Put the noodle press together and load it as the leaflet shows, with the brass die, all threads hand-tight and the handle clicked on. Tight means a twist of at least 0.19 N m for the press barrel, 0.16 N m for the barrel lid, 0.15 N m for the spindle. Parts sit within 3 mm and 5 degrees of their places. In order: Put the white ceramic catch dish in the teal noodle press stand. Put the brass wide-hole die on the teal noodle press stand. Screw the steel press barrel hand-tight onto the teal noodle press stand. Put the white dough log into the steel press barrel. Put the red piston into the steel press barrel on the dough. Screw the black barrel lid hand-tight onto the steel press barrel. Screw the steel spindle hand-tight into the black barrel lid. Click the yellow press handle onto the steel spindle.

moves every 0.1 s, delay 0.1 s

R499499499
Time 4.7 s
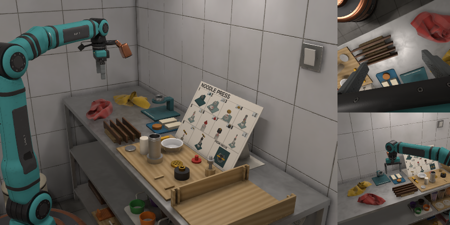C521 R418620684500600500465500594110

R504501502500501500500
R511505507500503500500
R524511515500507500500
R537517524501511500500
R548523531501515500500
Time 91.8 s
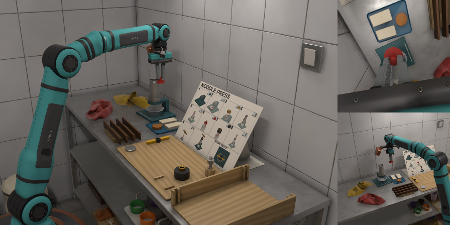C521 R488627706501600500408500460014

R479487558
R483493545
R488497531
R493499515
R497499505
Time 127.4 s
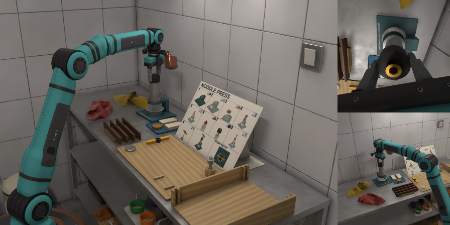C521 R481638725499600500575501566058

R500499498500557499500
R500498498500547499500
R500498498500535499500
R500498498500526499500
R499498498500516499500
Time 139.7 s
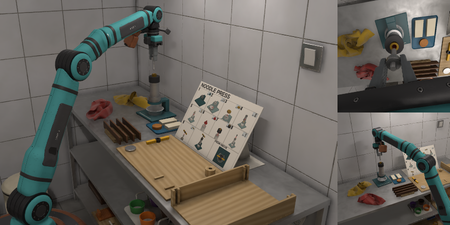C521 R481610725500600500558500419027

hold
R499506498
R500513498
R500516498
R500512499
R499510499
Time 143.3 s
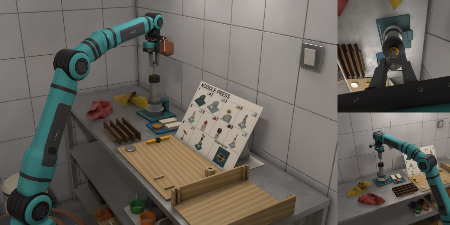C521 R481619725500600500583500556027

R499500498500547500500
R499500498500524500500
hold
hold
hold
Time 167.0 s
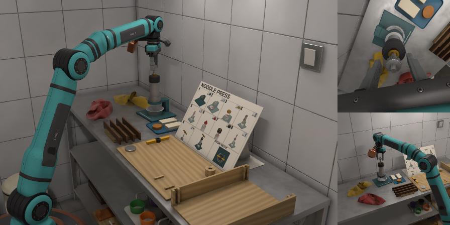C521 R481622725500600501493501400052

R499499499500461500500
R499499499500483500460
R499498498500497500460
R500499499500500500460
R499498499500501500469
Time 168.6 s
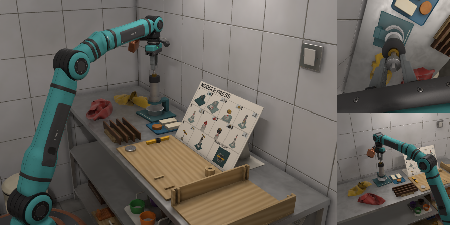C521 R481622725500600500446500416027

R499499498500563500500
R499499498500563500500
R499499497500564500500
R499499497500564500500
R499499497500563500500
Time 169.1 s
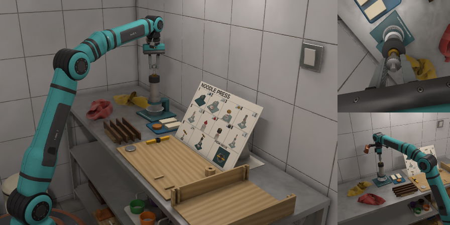C521 R481623725500600500400500502027

R499499497500563500500
R499499497500563500500
R499499498500564500500
R499499498500564500500
R499499498500563500500
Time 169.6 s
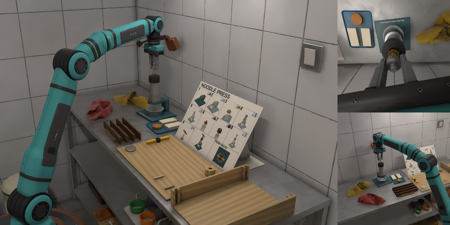C521 R481623725500600500449500586027

R499499498500563500500
R499499498500563500500
R499499498500563500500
R499499498500563500500
R499499498500563500500
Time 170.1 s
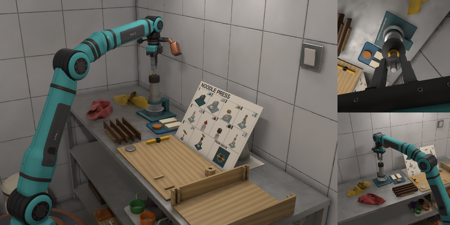C521 R481623725500600500537500593027

R499499498500563500500
R499499498500562500500
R499499498500555500500
R499499499500546500500
R499499499500534501500
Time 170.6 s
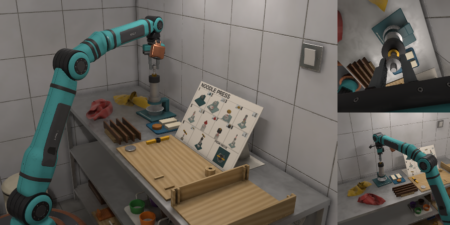C521 R481623725501600500599499514027

R499499499500526501500
R499499499501516500500
hold
hold
hold
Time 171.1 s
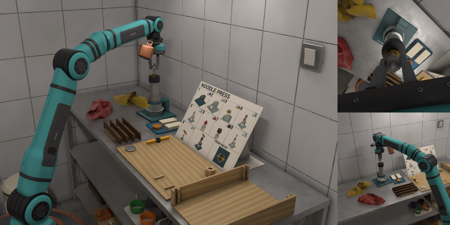C521 R481623725500600500599500484027

R499499498500501500525
hold
hold
hold
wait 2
R500489499500501500500
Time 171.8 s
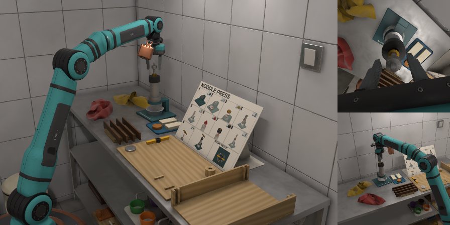C521 R481623725500600500599500483052

R500478499500502500500
R500469496500503500500
R499469491500504500500
R500482479500505500500
R502499466500506500494
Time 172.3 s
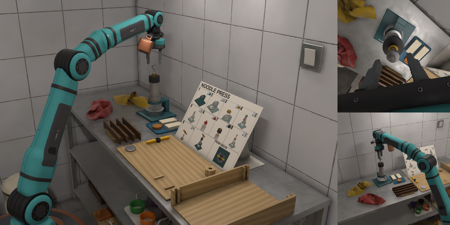C521 R481613723500600500598500479052

R504518450500508500500
R504530441500509500500
R504539438500511500500
R504543438500512500500
R504545439500512500500
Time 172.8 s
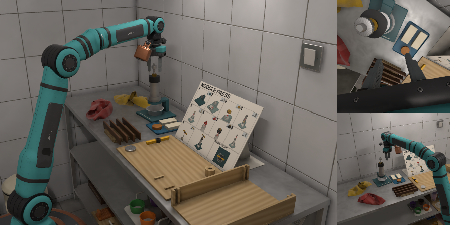C521 R483625700500600500594500465046

R504545439500512500500
R504545440500512500500
R504546440499512500500
R504547441499512500500
R504547441499512500500
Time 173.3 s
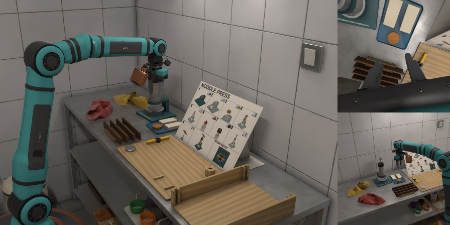C521 R486647673500600500585501448046

R504547441500511500500
R503546441500511499500
R503545443499510499500
R503542448499509500500
R503533459499506500500
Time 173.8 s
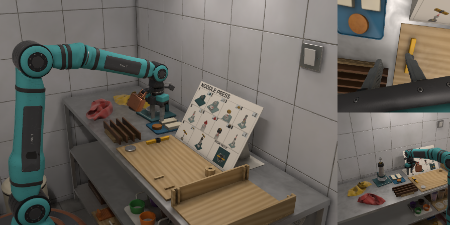C521 R488669646500600501575500434046

R502522471499504500500
R500510484
hold
hold
hold
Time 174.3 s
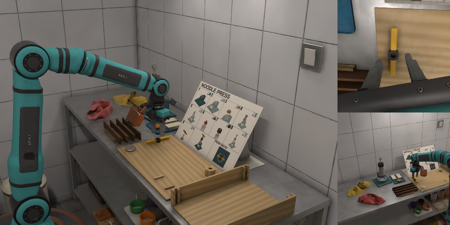C521 R489677636500600500572500430046

hold
R500499499
hold
hold
R500499500
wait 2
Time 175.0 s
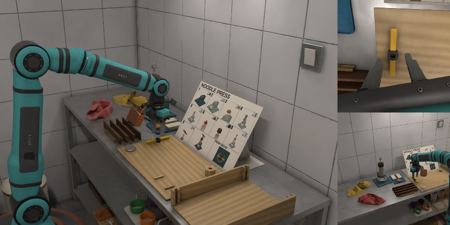C521 R489677636500600500572500430046

hold
R499509499
R498518499
R499524500
R499521500
R499513500
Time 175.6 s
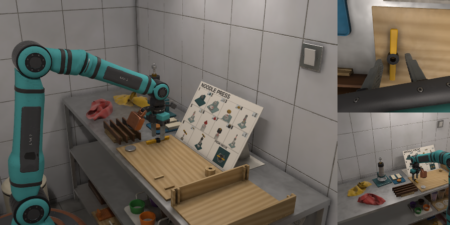C521 R489684636500600499572500430046

R499505499
hold
hold
R499499499501500500460
R499499499501500500460
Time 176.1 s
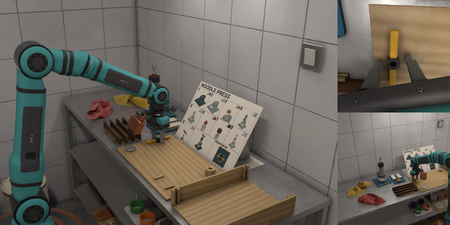C521 R489687636500600500572500430046

R499499499500500500460
R500499500500500500475
hold
hold
hold
hold
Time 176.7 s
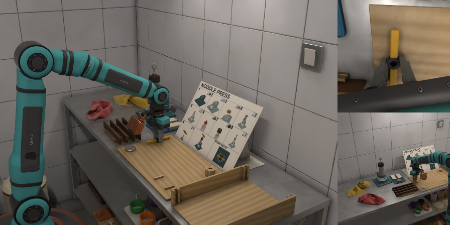C521 R489687636500600500572500430024

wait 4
R498499500
hold
hold
hold
R500491499
R500482499
R499475499
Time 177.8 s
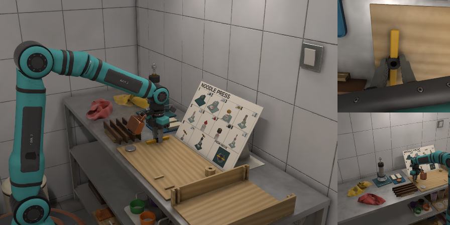C521 R488686637500600500572500430024

R499476500
R499483500
hold
hold
hold
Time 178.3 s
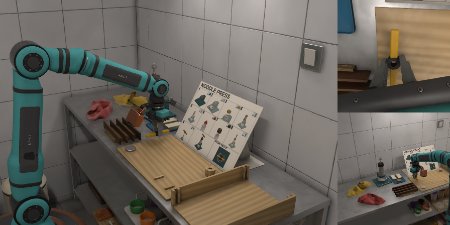C521 R488678637500600500572500430024

R499492506500497500500
R499483513500494500500
R498468526500487500500
R497457535500482500500
R496448543500476500500
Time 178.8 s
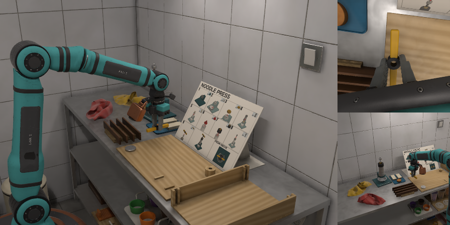C521 R488668645500600500581500441024

R495444546500472500500
R495443548501469500500
R495443549501468500500
R496444550501467500500
R495444550501466500500
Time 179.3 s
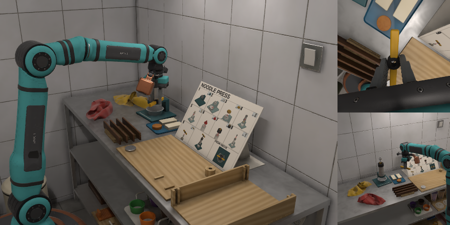C521 R486645665500600499598500480024

R495446552501465500500
R495447553501465500500
R495450555500466500500
R495452557500467500500
R495457561501468500500
